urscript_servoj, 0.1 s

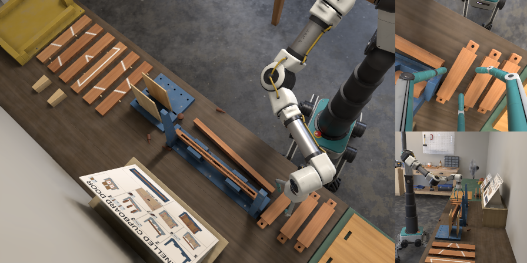R joints 50 21 -63 80 51 -91 -21, 617 -101 882, 1 0 -100, 33 94 0, 80, tips 0 -46 199, 40 23 199, -40 23 199. Torso joints 524. Base. Camera 949 -213 2255, -29 -23 -93, -45 89 -8
servoj([0.8643, 0.3602, -1.1031, 1.3947, 0.8918, -1.5948, -0.3668])
rq_move(139)
set_thumb([0.000, -0.046, 0.199])
set_index([0.040, 0.023, 0.199])
set_middle([-0.040, 0.023, 0.199])
set_torso([0.524])
set_base([0.000, 0.000, 0.0000])

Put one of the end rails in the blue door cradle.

servoj([0.8381, 0.3543, -1.1438, 1.3768, 0.8713, -1.5433, -0.3509])
rq_move(138)
set_index([0.041, 0.023, 0.199])
set_middle([-0.040, 0.024, 0.199])
set_torso([0.523])
set_base([0.000, 0.000, -0.0001])
